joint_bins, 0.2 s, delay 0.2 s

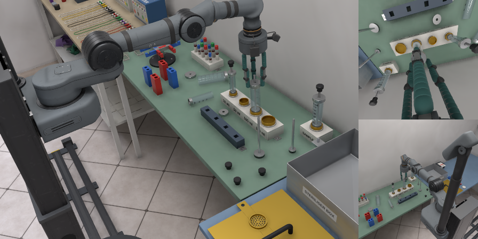R joints 13 -9 84 16 -29 94 120, 741 -68 193, 1 -1 -100, -48 88 -2, 45. Torso joints 924. Base. Camera -49 -1159 1069, 31 73 -60, 87 -47 -13

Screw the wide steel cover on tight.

128 128 129 127 127 129 188 72 128 128 128 128
